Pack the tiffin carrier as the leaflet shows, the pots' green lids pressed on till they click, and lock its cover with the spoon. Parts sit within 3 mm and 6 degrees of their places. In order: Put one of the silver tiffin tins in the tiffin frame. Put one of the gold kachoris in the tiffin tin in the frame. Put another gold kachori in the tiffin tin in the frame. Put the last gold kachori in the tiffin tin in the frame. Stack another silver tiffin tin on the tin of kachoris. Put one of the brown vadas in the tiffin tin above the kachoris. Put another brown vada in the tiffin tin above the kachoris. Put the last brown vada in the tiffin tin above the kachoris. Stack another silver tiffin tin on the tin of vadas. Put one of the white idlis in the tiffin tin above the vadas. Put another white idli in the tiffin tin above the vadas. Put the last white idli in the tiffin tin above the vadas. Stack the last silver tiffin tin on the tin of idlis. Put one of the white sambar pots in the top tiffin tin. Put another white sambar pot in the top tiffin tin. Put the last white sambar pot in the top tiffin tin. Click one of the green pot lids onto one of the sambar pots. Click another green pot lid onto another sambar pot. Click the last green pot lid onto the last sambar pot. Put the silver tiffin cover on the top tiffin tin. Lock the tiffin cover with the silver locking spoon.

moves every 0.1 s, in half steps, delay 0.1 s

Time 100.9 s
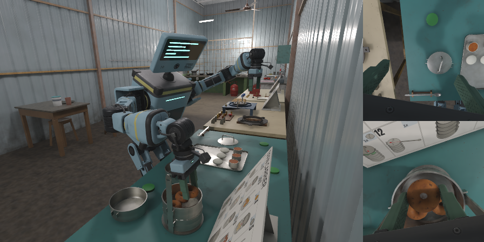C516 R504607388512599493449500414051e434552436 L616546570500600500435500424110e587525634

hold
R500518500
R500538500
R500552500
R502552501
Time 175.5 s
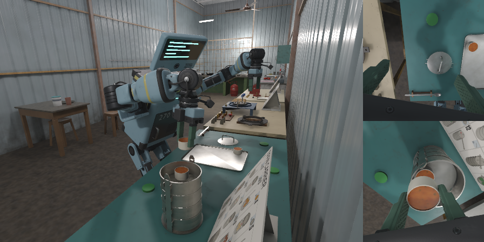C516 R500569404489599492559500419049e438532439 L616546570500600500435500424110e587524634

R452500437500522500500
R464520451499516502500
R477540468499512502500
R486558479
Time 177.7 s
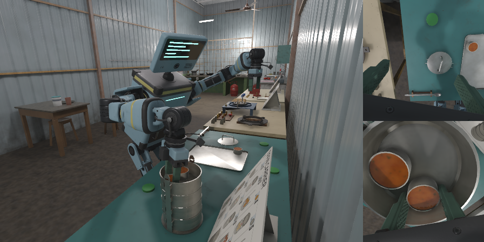C516 R489597390487599494544500410049e432543436 L616546570500600500435500424110e587524634

R500502500501500498510
R500502500501500498508
hold
R500500500
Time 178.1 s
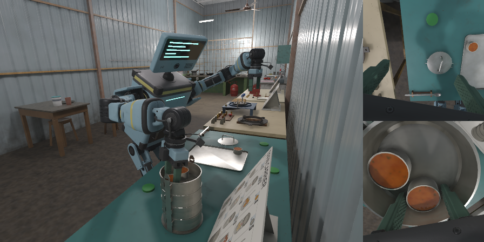C516 R489597390488599494544500410057e432543436 L616546570500600500435500424110e587524634

R500486500
R500462500
R502434504
R506412509e508460506 Le499500502
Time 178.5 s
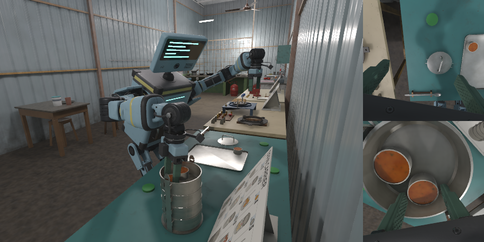C516 R489591390488599494544500410057e432542437 L616546570500600500435500424110e587524634

R516414522500498500500e514458508
R529432542501496498500
R542462561501496498500
R554488578502496497500
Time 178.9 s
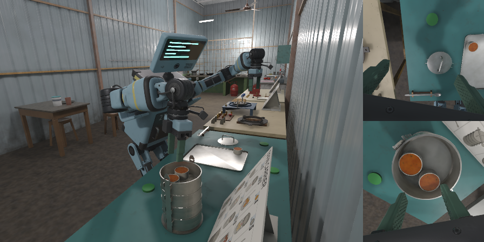C516 R494575396489599494545500411057e434535438 L616546570500600500435500424110e587524634

R560510587504494495500
R561520588504494495500e516500502
R561526588502494497500e525496504
R561526588502494497500
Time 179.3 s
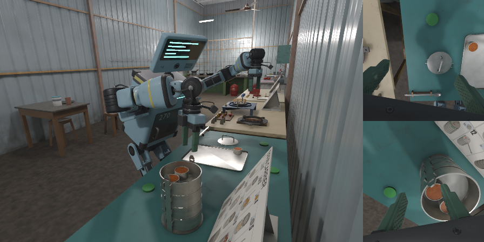C516 R507577415493600495549500413057e437534438 L616546570500600500435500424110e587524634

R561526588504494495500
R563526587504494495500
R563526587504494495500
R561526588504494495500e550504510
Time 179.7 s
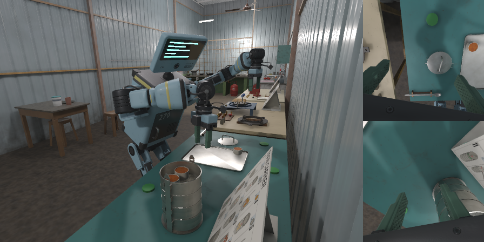C516 R521583434496600497553499415057e445536439 L616546570500600500435500424110e587524634

R561524588504494495500e554500515
R560524587504494495500e557504517
R560526587504494495500e560510520
R561526585504494495500e562510524
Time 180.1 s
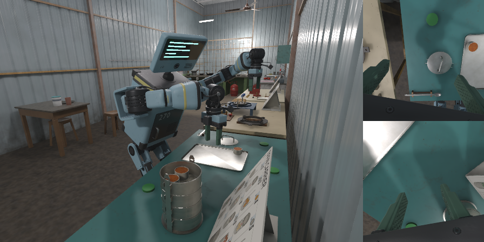C516 R535588454499600499557500418057e457536442 L616546570500600500435500424110e587524634

R561526585504494495500e566508529
R563526587504494495500e565508533
R563526587504496495500
R561524585504496495500
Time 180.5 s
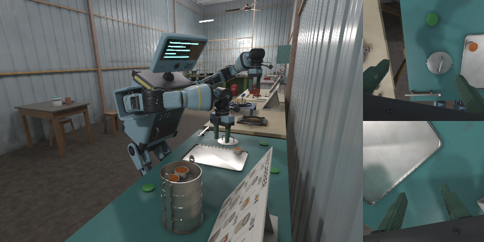C516 R548594473502600501560500420057e471538449 L616546570500600500435500424110e587524634

R560524587504494495500
R561524588504494495500e563512552
R561526588504494495500e564514558
R563526587504494495500e562514564
